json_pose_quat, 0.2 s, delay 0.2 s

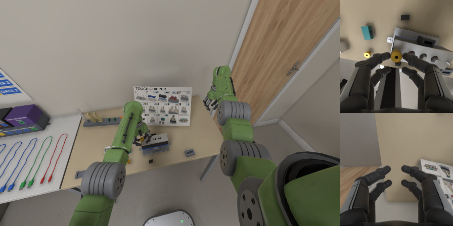R 663 -422 201, 1 -1 -100, -1 100 -1, 22, tips 18 -19 146, 18 19 147, -18 19 146, -18 -19 146. L 536 60 135, -9 -2 -100, 21 -98 0, 24, tips 18 20 146, 18 -20 147, -18 -20 147, -18 21 146. Base. Camera 113 -18 820, 66 -14 -74, -21 -98 0
{"right": {"position": [0.663, -0.422, 0.201], "rotation": [0.003, -0.003, 1.000, -0.003], "gripper": 0.022, "thumb": [0.018, -0.019, 0.146], "index": [0.018, 0.019, 0.147], "middle": [-0.018, 0.019, 0.146], "ring": [-0.018, -0.019, 0.146]}, "left": {"position": [0.536, 0.060, 0.135], "rotation": [0.004, 0.993, 0.105, -0.045], "gripper": 0.024, "thumb": [0.018, 0.020, 0.146], "index": [0.018, -0.020, 0.147], "middle": [-0.018, -0.020, 0.147], "ring": [-0.018, 0.021, 0.146]}, "base": [0.000, 0.000, 0.000]}

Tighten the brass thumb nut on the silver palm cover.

{"right": {"position": [0.662, -0.421, 0.201]}, "left": {"position": [0.536, 0.059, 0.135], "rotation": [0.006, 0.987, 0.157, -0.044], "gripper": 0.004, "thumb": [0.018, 0.010, 0.143], "index": [0.018, -0.005, 0.141], "middle": [-0.018, -0.005, 0.141], "ring": [-0.018, 0.007, 0.142]}}
